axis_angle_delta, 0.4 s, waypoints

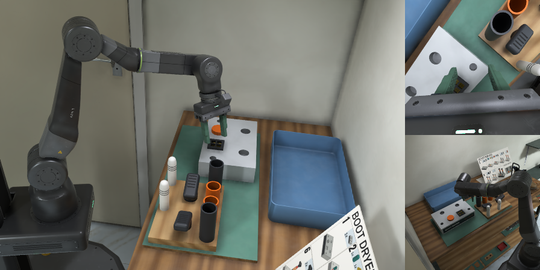R 597 6 972, 14 -21 -97, -86 -50 -2, 59. Base. Camera 394 -1035 1673, 13 82 -55, 99 -12 5

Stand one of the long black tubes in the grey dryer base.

position: -1.4 -6.7 1.4; rotation: -0.23 -0.23 0.94 37.1
base: 0.0 0.0 0.0
